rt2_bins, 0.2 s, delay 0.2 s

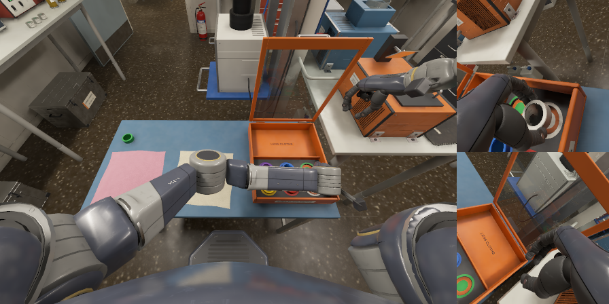R 477 -382 301, 0 0 -100, 89 46 0, 22, tips 15 28 124, 23 65 125, 6 65 125, -10 40 66, -21 39 59. L 334 -342 60, 0 0 -100, -70 71 0, 43, tips 15 -19 124, 23 -77 125, 7 -78 125, -10 -43 56, -22 -42 51. Base. Head 0 58. Camera 102 -3 665, 53 0 -85, 0 -100 0

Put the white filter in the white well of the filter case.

0 128 128 128 128 128 128 196 128 128 128 128 128 128 128 128 128 128 128 128 128 128 128 127 128 126 128 128 128 179 128 128 128 128 128 128 128 128 128 128 128 128 128 128 128 128 128 128 128 128
